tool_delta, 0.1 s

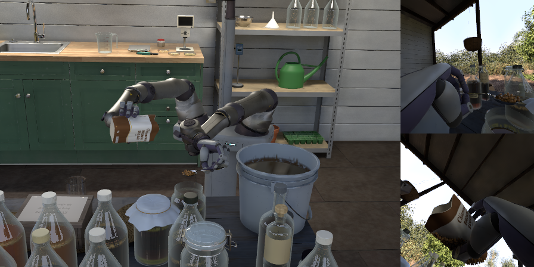R -219 538 1488, 6 11 -99, 15 -98 -10, 78, tips 18 1 137, 27 97 139, 6 93 138, -16 96 134. L 64 651 1380, 4 62 -79, -72 56 41, 0, tips 18 -41 112, 24 -58 113, 5 -37 100, -11 -28 77. Camera 856, 1 35 94, 100 -3 0

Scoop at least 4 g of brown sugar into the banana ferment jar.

R500500500500500500484t499517500i500496500m500492499r500499500 L500500500t501500500i500501499m500500501r500500501
